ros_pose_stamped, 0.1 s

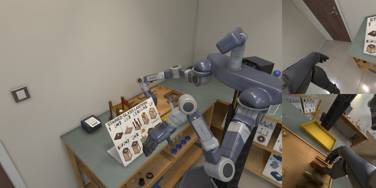R 330 -498 97, 0 0 -100, -50 86 0, 14, tips 15 32 124, 24 61 126, 6 61 125, -10 40 66, -22 39 60. L 535 209 362, 0 0 -100, -100 0 0, 96, tips 15 12 123, 21 -106 124, 4 -106 125, -13 -107 122, -28 -104 102. Base. Camera 733 759 963, -20 -84 -49, -96 26 -4
right_pose: {position: {x: 0.3303, y: -0.4978, z: 0.0968}, orientation: {x: 0.260, y: -0.966, z: -0.001, w: 0.001}}
right_gripper: {position: 0.0139}
right_thumb: {thumb_x: 0.0153, thumb_y: 0.0324, thumb_z: 0.1244}
right_index: {index_x: 0.0241, index_y: 0.0613, index_z: 0.1256}
right_middle: {middle_x: 0.0060, middle_y: 0.0614, middle_z: 0.1249}
right_ring: {ring_x: -0.0103, ring_y: 0.0399, ring_z: 0.0661}
right_little: {little_x: -0.0216, little_y: 0.0387, little_z: 0.0598}
left_pose: {position: {x: 0.5347, y: 0.2092, z: 0.3623}, orientation: {x: 0.707, y: -0.707, z: -0.001, w: 0.000}}
left_gripper: {position: 0.0960}
left_thumb: {thumb_x: 0.0150, thumb_y: 0.0120, thumb_z: 0.1231}
left_index: {index_x: 0.0211, index_y: -0.1057, index_z: 0.1242}
left_middle: {middle_x: 0.0040, middle_y: -0.1062, middle_z: 0.1253}
left_ring: {ring_x: -0.0125, ring_y: -0.1069, ring_z: 0.1216}
left_little: {little_x: -0.0281, little_y: -0.1044, little_z: 0.1022}
base: {forward: 0.0000, left: 0.0000, turn_left: 0.000}

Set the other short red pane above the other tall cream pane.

right_pose: {position: {x: 0.3306, y: -0.4980, z: 0.0934}, orientation: {x: 0.260, y: -0.966, z: 0.000, w: 0.000}}
right_gripper: {position: 0.0140}
right_thumb: {thumb_x: 0.0149, thumb_y: 0.0326, thumb_z: 0.1244}
right_index: {index_x: 0.0241, index_y: 0.0609, index_z: 0.1256}
right_middle: {middle_x: 0.0060, middle_y: 0.0608, middle_z: 0.1249}
right_little: {little_x: -0.0211, little_y: 0.0392, little_z: 0.0595}
left_pose: {position: {x: 0.5348, y: 0.2094, z: 0.3622}, orientation: {x: 0.707, y: -0.707, z: -0.001, w: 0.000}}
base: {forward: 0.0001, left: -0.0001, turn_left: -0.001}
